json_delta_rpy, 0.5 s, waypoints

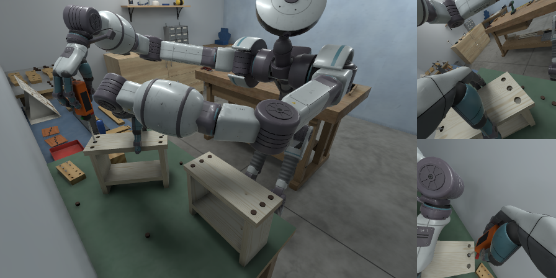R 799 -385 382, -1 -1 -100, 94 35 -2, 36, tips 20 31 153, 30 88 154, 5 88 154. L 682 -278 218, 0 -1 -100, 67 74 -1, 119, tips 21 14 152, 30 -130 153, 6 -130 155. Base. Camera 1047 360 646, -65 -54 -53, -64 77 0

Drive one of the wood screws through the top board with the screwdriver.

{"right": {"position": {"x": -0.2, "y": -0.8, "z": -6.4}, "grip": 0.18, "thumb": {"thumb_x": 1.2, "thumb_y": 22.8, "thumb_z": -6.0}, "index": {"index_x": -0.1, "index_y": -11.3, "index_z": -2.2}, "middle": {"middle_x": 0.1, "middle_y": -10.0, "middle_z": -3.0}}, "left": {"position": {"x": -0.1, "y": 0.0, "z": 0.0}, "thumb": {"thumb_x": 0.1, "thumb_y": 0.2, "thumb_z": 0.0}, "index": {"index_x": 0.0, "index_y": -0.1, "index_z": 0.0}, "middle": {"middle_x": 0.0, "middle_y": -0.3, "middle_z": 0.0}}, "base": {"forward": 0.1, "left": 0.1, "turn_left": 0.0}}
